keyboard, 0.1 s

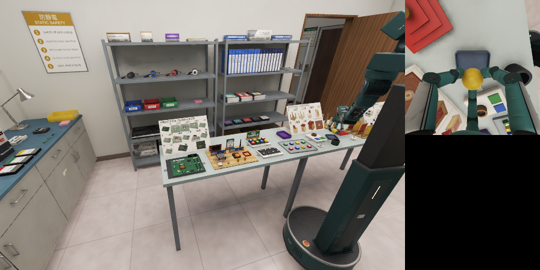R 1248 728 1449, 0 100 0, -67 0 -74, 39, tips 0 -27 153, 24 14 152, -25 14 152. Base. Camera 810, -1 46 89, 100 2 0

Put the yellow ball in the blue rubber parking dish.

> f5 x15
